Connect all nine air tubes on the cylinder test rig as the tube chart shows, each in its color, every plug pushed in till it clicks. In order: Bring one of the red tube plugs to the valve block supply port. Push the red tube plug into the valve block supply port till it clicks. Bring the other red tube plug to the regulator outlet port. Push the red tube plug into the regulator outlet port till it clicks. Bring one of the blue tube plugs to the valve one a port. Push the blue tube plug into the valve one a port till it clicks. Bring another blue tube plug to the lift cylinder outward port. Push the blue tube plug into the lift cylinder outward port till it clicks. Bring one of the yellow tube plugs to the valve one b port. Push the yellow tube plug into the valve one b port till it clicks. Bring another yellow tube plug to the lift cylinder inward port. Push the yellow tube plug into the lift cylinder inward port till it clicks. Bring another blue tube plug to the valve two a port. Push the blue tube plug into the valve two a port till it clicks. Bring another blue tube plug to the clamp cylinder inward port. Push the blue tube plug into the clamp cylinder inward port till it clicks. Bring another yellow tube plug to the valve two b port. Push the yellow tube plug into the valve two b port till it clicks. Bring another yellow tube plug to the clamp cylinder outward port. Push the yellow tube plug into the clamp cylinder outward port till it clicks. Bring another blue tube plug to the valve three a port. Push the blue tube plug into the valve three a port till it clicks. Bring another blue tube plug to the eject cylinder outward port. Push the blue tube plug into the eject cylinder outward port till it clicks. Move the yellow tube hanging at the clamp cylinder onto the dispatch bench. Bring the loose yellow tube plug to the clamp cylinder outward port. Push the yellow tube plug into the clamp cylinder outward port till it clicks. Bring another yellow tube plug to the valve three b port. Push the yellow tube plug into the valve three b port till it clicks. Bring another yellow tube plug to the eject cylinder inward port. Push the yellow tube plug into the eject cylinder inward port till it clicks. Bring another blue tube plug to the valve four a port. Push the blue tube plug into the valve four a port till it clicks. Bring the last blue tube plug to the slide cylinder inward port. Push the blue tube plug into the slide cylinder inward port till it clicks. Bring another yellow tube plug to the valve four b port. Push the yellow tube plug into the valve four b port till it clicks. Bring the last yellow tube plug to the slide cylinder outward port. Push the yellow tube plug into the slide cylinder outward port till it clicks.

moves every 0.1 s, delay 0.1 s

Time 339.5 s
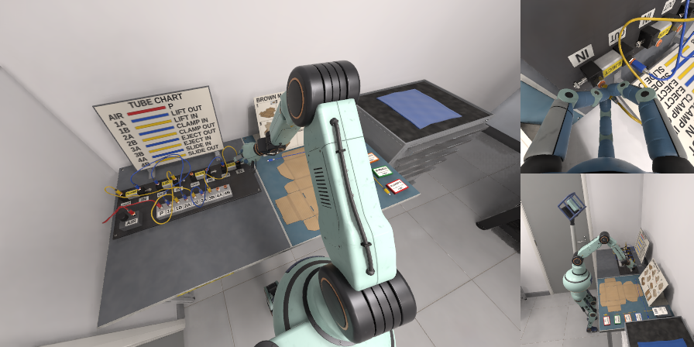C553 R478661393436571529436430531003t500494641i510503643m489503643e529546327 E480553

R496498501493500485500i510510504m490509504
R496497502493500485500i505504502m493507503
R496496502494500485500m498502500
R497496502494500484500i500499500m501499500
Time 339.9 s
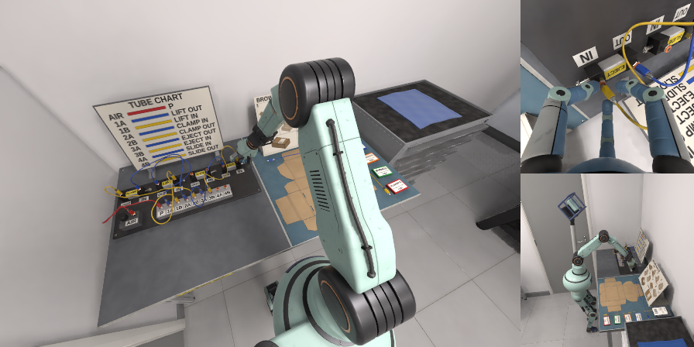C553 R477661393452585521423448537029t500479647i519512647m480513647e526544324 E480553

R497497502493500484500
R497498502493500484500
R497499501494500485500
R498500501495500486500
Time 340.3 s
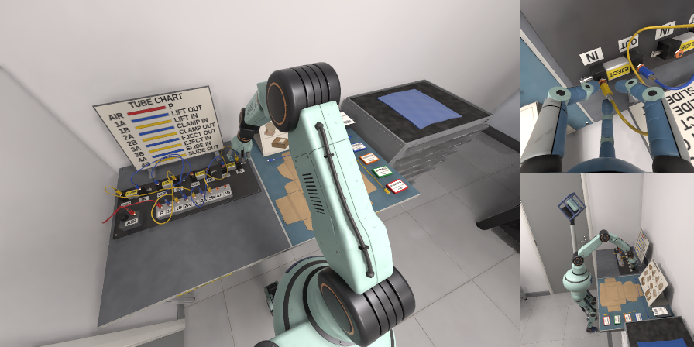C553 R476660394473595512414470541028t500479647i519511647m481511647e520546324 E480553

R500500501497500491500
R500500500498500496500
R500500500
R500500500500500499500
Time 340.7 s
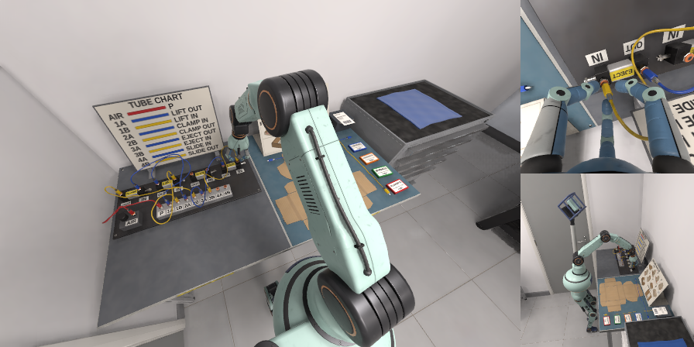C553 R476660394484598507411482542028t500479647i519511647m481511647e516549325 E480553

hold
hold
hold
Rt500505500i495497500m505497500
R499501500
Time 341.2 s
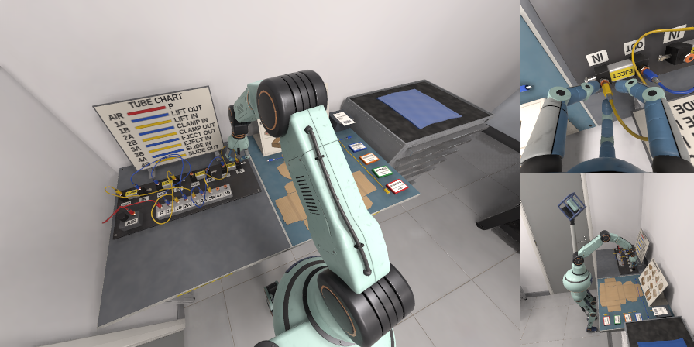C553 R476660394484598508411483542028t500479647i519511647m481511647e516549325 E480553

Rt500506500i495497500m505497500
Rt500505500i495497500m505497500
Rt500505500i495497500m505497500
Rt500505500i495497500m506497500
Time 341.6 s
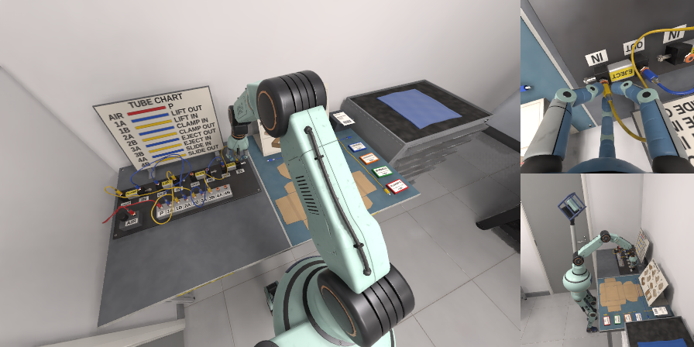C553 R476660394484598508411483542013t500486647i513507647m487507647e516549325 E480553

Ri494497499m506497499
Rt500507497i491495495m509494495
Rt500519488i476486482m524486481
R501502500t500530478i465480466m536479465
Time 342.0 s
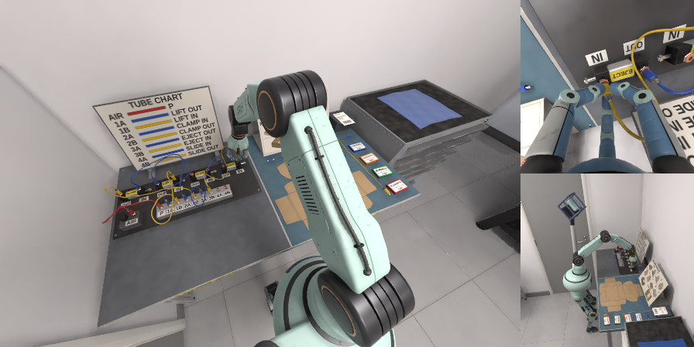C553 R476660394484598508411483542008t500489647i510506647m490506648e516549325 E480553

R501504500t500532475i462479461m538478460
R500506500t500531477i463479463m537478462
R500510500
R500513500t500529478
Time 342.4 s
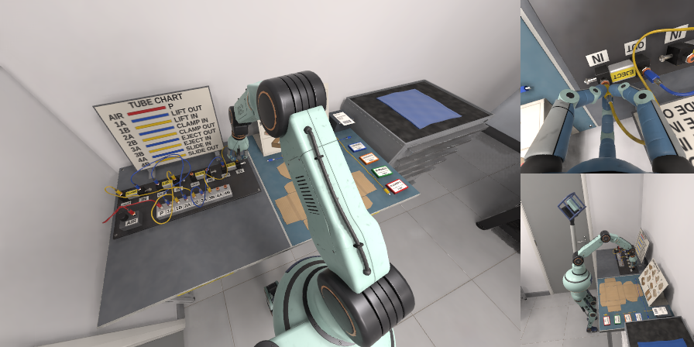C553 R476661395484598508411482542005t500491645i509506646m491506647e516550325 E480553

R500514500
R499512500
R499513500
R499512500
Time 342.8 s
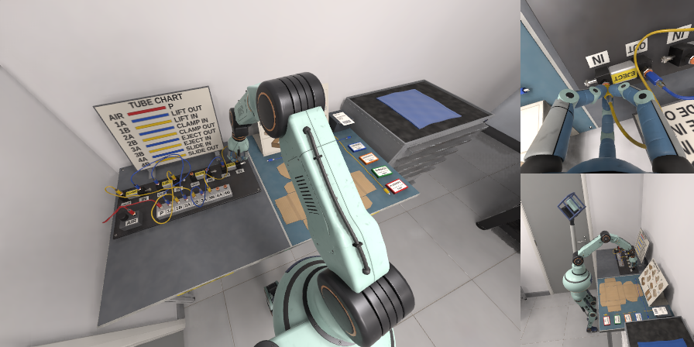C553 R476662395484598508411482542005t500491645i509506646m491506646e515551326 E480553

R499507500
R499503500
R499500500
R500498500
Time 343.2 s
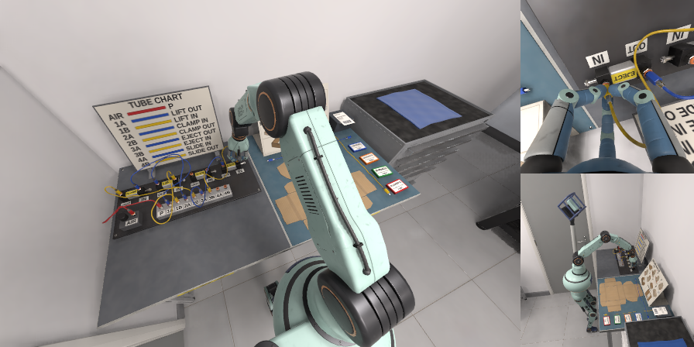C553 R476662394484598508411482542005t500490645i509506646m491506646e516550325 E480553

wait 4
R500498500
R500497500
hold
hold
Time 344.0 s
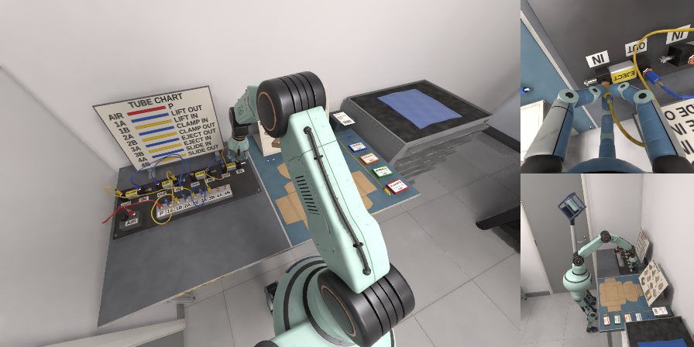C553 R476662394484598508411483542005t500490645i509505646m491505646e516550325 E480553

R500498500t500517491i479488485m522488485
R500499500t500501500i499500500m501500500
Rt500498500i501501500m498501500
Rt500497499i503502499m497502499
R500499499t500492499i507505499m492505499
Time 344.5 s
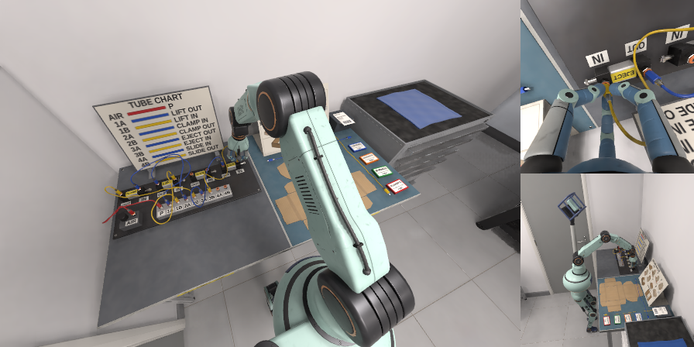C553 R476661394484598508411482542009t500488647i511506647m489506647e516550325 E480553

R500497499t500490500i509505500m492505500
R501493500t500494501i506504501m494503501
R500489500i502501501
R500481500
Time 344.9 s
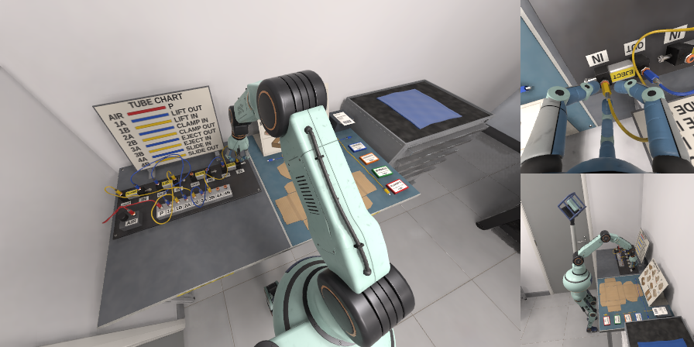C553 R476660394484598508411482542027t500478646i518511646m482511647e516549325 E480553

R501472500
R503461500m501500500
R505453501499502500500
R509456502498510496500
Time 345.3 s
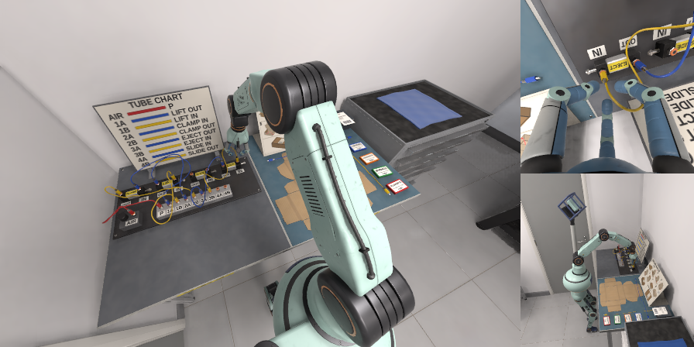C553 R477648394484598508411482542027t500479647i518511647m481511647e518543321 E480553

R513464502496520493500
R516475502493525491500
R519483503492527491500
R521490504491528491500
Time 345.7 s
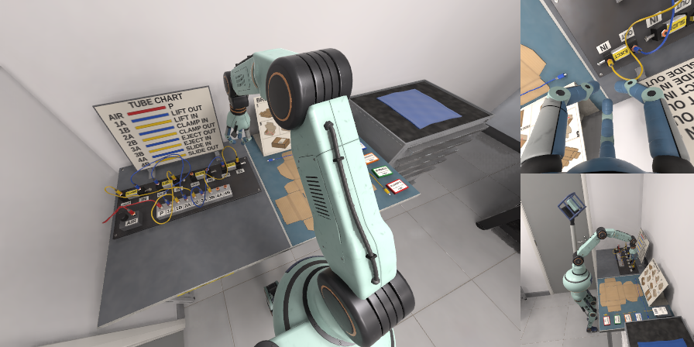C553 R482632395494600505423492564027t500479647i518511647m482511647e520539318 E480553

R522493504491528492500
R524497505490528494500
R524499506490528495500
R525502506489528496500
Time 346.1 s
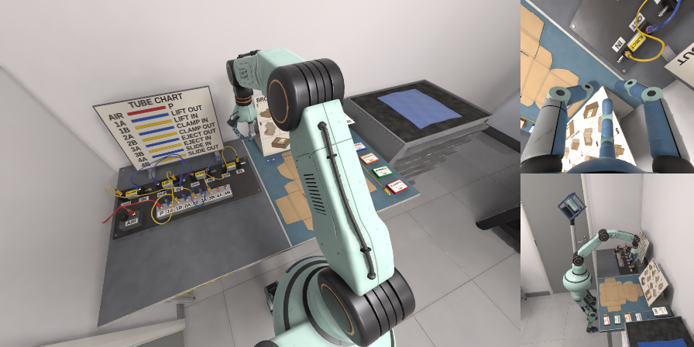C553 R492628396504600491456509589027t500479647i518511647m482511647e521545323 E480553

R525505506488528497500
R526507506488528498500
R526508506488527499500
R526509506488527501500
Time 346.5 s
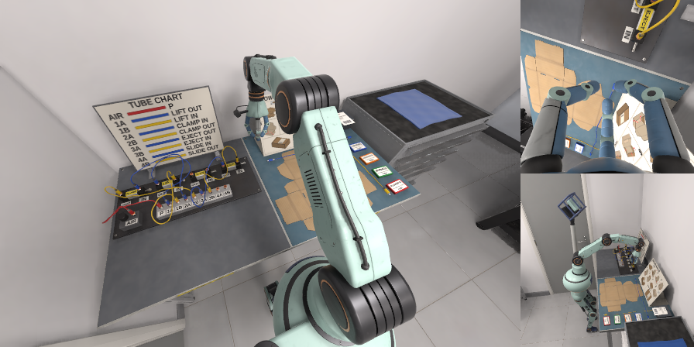C553 R503629398500596473498527596027t500479647i518511647m482511647e526555332 E480553

R526512505488528502500
R527514506489528503500
R526515506490527505500
R526518505490528506500
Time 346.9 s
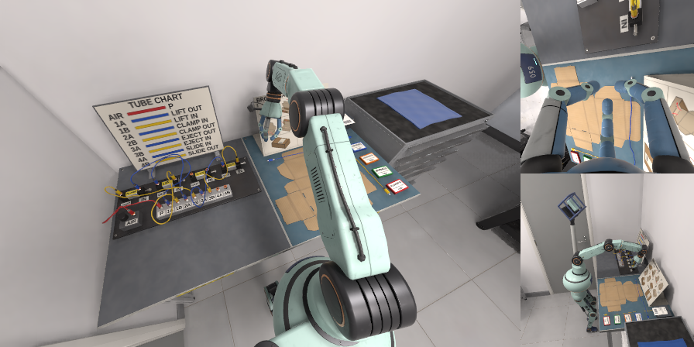C553 R514634399484590460534543583027t500479647i518511647m482511647e535565340 E480553

R526520505490528507500
R525523504491528508500
R523526503492528508500
R521529503493528509500
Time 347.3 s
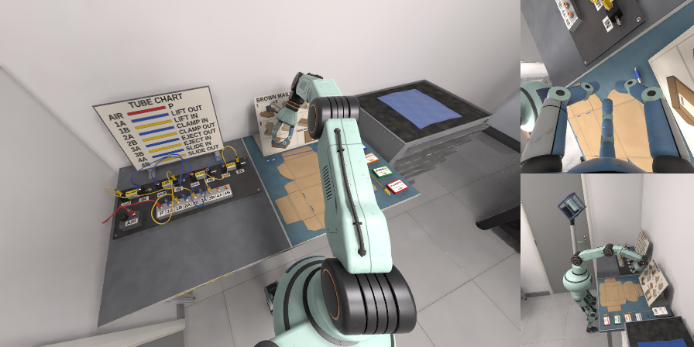C553 R524642401457581460559559555027t500479647i518511647m482511647e549570343 E480553

R518533502495527510500
R513535501496525509500
R508533500497520507500
R504527500499513505500
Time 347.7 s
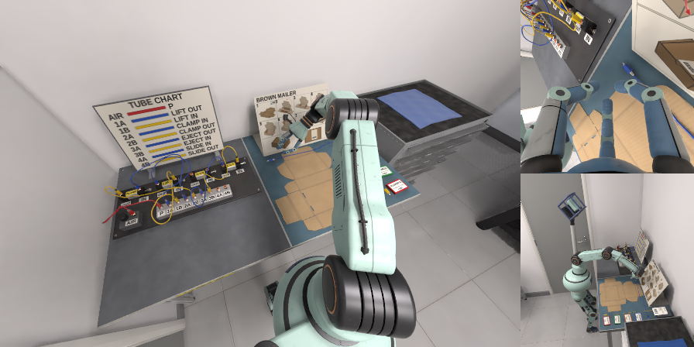C553 R531656403433570475566571524027t500479647i518511647m482511647e560572343 E480553

R500520499500506502500
R499512499
R499505500
hold
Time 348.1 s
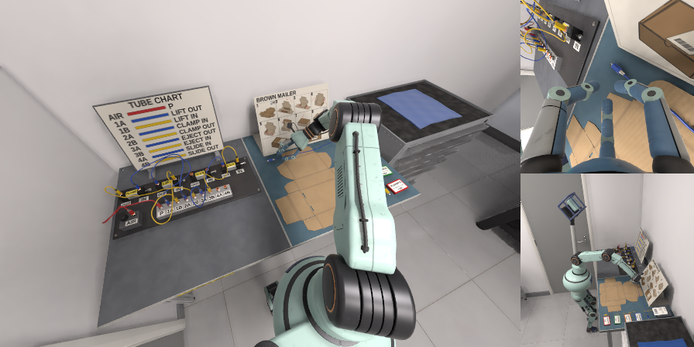C553 R532665403427567483565575515027t500479647i518511647m482511647e562575343 E480553

hold
R500500500
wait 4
R500501500
hold
